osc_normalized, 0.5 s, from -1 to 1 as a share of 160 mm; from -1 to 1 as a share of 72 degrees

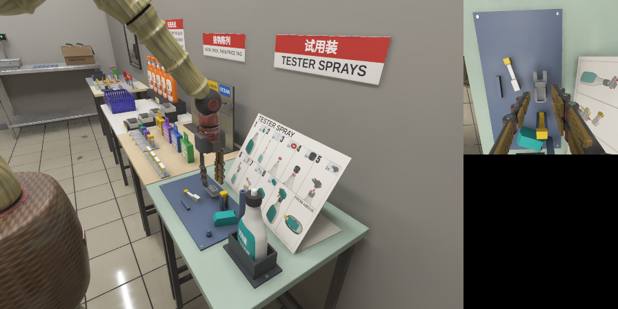R 618 -33 76, 0 0 -100, 100 2 0, 42. Camera 297 -689 548, 47 76 -46, 85 -53 0

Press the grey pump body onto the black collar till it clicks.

[-0.001, -0.013, -0.173, 0.000, 0.003, -0.007, 0.82]
